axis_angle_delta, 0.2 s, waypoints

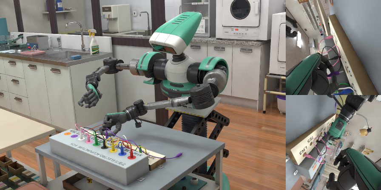R 599 -247 164, 90 -1 -43, 0 100 -1, 12, tips 17 27 107, 18 66 107, 6 43 74, -10 40 66, -22 39 59. L 634 -51 69, 86 28 -42, -34 94 -6, 0, tips 18 -35 106, 19 -56 108, 7 -45 63, -10 -43 56, -22 -42 51. Base. Camera 1573 1043 676, -71 -64 -28, -66 75 -5

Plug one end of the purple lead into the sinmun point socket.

right position: 0.0 0.0 0.0; gripper: 1.2; thumb: 0.0 0.0 0.0; index: 0.0 0.1 0.0; middle: 0.0 0.0 0.0; ring: 0.0 0.0 0.0; little: 0.1 0.0 -0.1
left position: 0.0 0.0 -0.9; rotation: -0.01 1.00 -0.03 1.3; gripper: 0.0; thumb: 0.1 -0.7 -0.4; index: 0.1 0.7 -0.4; middle: 0.0 0.0 0.0; ring: 0.0 0.0 0.0; little: 0.0 0.0 0.0
base: 0.0 0.0 0.0
